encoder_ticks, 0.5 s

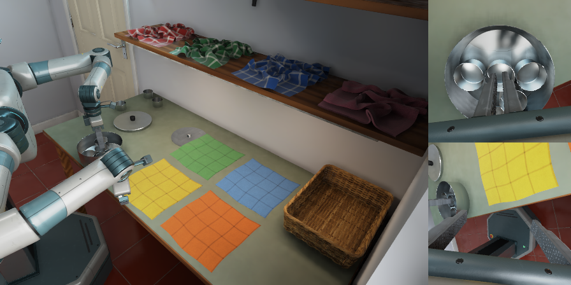R joints 92 104 -82 120 -52 81 -152, 359 -445 948, 11 60 -79, -16 -78 -61, 128. L joints 93 10 -93 128 90 -86 114, 374 -36 842, 1 0 -100, -6 -100 0, 12. Torso joints 588. Base. Camera 229 -1222 1647, 44 68 -58, 85 -52 4
3092,3227,1111,3418,1451,2965,317,128,3109,2157,986,3500,3075,1071,3348,12,588,0,0,2048

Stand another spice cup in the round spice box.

3091,3227,1110,3418,1451,2965,316,128,3139,2275,1022,3452,3132,1041,3182,12,588,0,0,2048
